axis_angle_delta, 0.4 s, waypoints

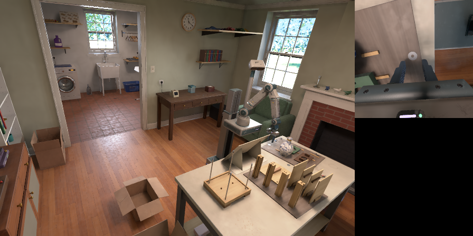R 412 57 59, 1 0 -100, -100 -1 -1, 38. Base. Camera 1416 -1686 1062, -79 46 -42, 48 88 5

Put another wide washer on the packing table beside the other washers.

position: 0.3 -0.5 -3.9
